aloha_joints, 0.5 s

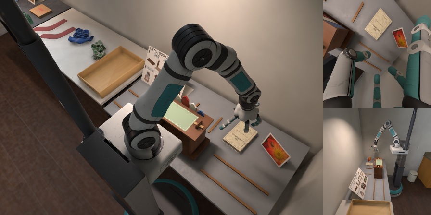R joints 26 28 118 1 24 81, 509 -220 406, 14 -6 -99, -31 -95 1, 60, tips 0 -38 147, 111 -36 131, 22 31 147, -22 31 146, -113 -37 129. Torso joints 972. Base. Camera -159 -392 1365, 40 46 -79, 67 -73 -9
[0.455, 0.495, 2.062, 0.017, 0.427, 1.410, 0.38, 0.000, -0.038, 0.147, 0.111, -0.036, 0.131, 0.022, 0.031, 0.147, -0.022, 0.031, 0.146, -0.113, -0.037, 0.129, 0.972, 0.000, 0.000, 0.000]

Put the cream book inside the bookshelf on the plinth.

[0.453, 0.494, 2.063, 0.014, 0.425, 1.414, 0.38, 0.000, -0.038, 0.147, 0.113, -0.037, 0.129, 0.023, 0.031, 0.147, -0.023, 0.031, 0.146, -0.113, -0.037, 0.129, 0.972, 0.003, -0.031, 0.000]
